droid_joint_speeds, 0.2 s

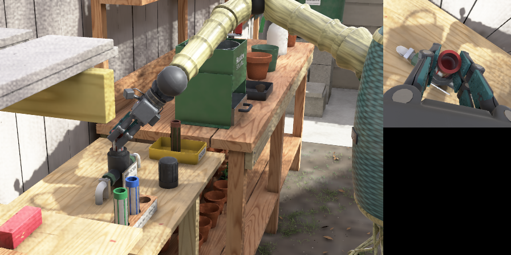R joints 117 41 52 113 -126 -50 -95, 840 -155 154, 68 6 -73, 8 -100 0, 33. Torso joints 656. Camera 504 1356 731, 8 -94 -34, -100 -8 1

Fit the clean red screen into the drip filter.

[-0.01, 0.01, 0.00, 0.01, -0.04, 0.00, 0.03, 0.52, -0.001]
